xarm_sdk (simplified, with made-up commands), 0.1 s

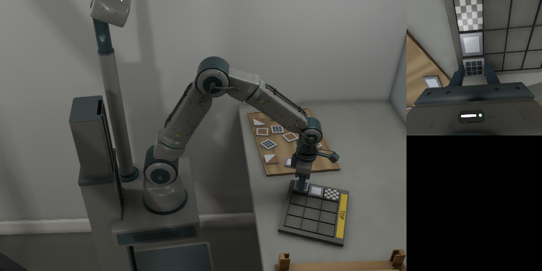R 531 -91 48, 0 0 -100, -43 -90 0, 46. Base. Camera 82 -1134 1096, 9 79 -61, 99 -13 -3
arm.set_servo_cartesian([530.6, -91.4, 48.3, -179.9, 0.2, -25.8])
arm.set_gripper_position(357)
base.move(0.0, 0.0, 0.0)

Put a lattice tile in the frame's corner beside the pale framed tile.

arm.set_servo_cartesian([530.7, -91.4, 38.6, -179.9, 0.2, -25.8])
arm.set_gripper_position(326)
base.move(0.1, 0.0, 0.0)
